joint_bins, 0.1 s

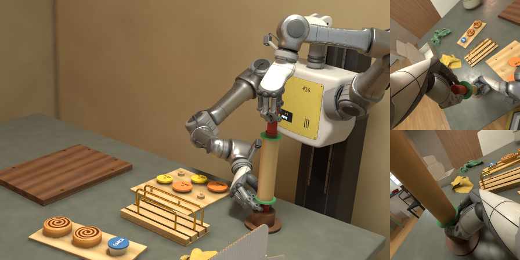R joints 66 6 -52 71 -136 35 -93, 621 338 63, -13 87 -47, 99 14 -3, 14, tips 15 27 134, 17 66 136, 7 49 68, -11 47 60. L joints 132 74 -111 93 114 -83 48, 619 343 350, -34 -5 -94, -92 -18 34, 24, tips 15 -31 134, 25 -71 136, 7 -71 135, -11 -65 132. Torso joints 518. Base. Camera 1722 1375 822, -59 -73 -34, -79 61 5

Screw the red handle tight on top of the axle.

128 128 128 128 128 128 128 0 128 128 128 128 128 128 128 128 128 128 128 128 122 128 136 123 136 128 84 23 128 128 128 128 128 128 128 128 128 128 128 128 128 128 128 128
